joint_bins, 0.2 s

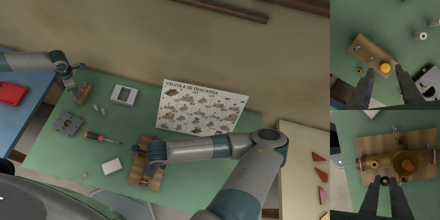R joints 73 28 -119 135 52 -76 33, 331 -110 136, 0 0 -100, 99 -12 0, 20. L joints 60 60 -91 94 72 -65 -1, 539 429 88, -1 0 -100, -64 -77 1, 45. Torso joints 926. Base. Camera 165 -131 1037, 45 8 -89, 36 -93 10

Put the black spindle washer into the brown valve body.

120 122 126 124 121 126 133 0 128 128 128 128 128 128 128 91 128 128 128 128
